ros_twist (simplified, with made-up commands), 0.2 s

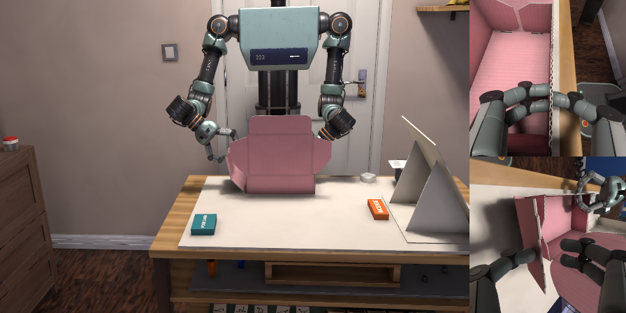R 509 -167 126, 2 73 -68, 2 68 73, 30, tips 0 -24 129, 12 23 130, -12 23 131. L 443 47 53, 0 -69 -72, -100 1 0, 0, tips 0 11 128, 12 -4 129, -12 -4 129. Base. Camera 1925 -33 592, -94 -8 -32, -8 100 -3

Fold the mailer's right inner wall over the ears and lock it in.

right_twist: {linear: {x: 0.003, y: 0.095, z: 0.073}, angular: {x: 0.42, y: -0.03, z: 0.00}}
right_gripper: {position: 0.029}
right_thumb: {thumb_x: 0.000, thumb_y: 0.000, thumb_z: 0.000}
right_index: {index_x: 0.000, index_y: 0.000, index_z: 0.000}
right_middle: {middle_x: 0.000, middle_y: 0.000, middle_z: 0.000}
left_twist: {linear: {x: 0.000, y: 0.000, z: 0.000}, angular: {x: 0.00, y: 0.00, z: 0.00}}
left_gripper: {position: 0.000}
left_thumb: {thumb_x: 0.000, thumb_y: 0.000, thumb_z: 0.000}
left_index: {index_x: 0.000, index_y: 0.000, index_z: 0.000}
left_middle: {middle_x: 0.000, middle_y: 0.000, middle_z: 0.000}
cmd_vel: {linear: {x: 0.000, y: 0.000}, angular: {z: 0.00}}
